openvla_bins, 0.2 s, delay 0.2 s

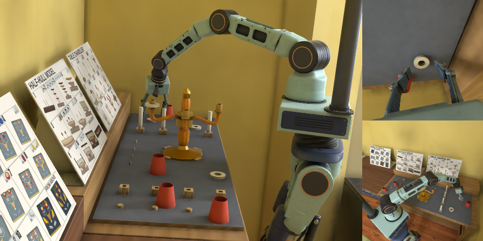R -126 -38 2301, -16 76 63, -97 1 -25, 76. Base. Camera 1418, 6 -96 -26

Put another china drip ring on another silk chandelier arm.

128 132 129 128 127 128 141 128 128 128
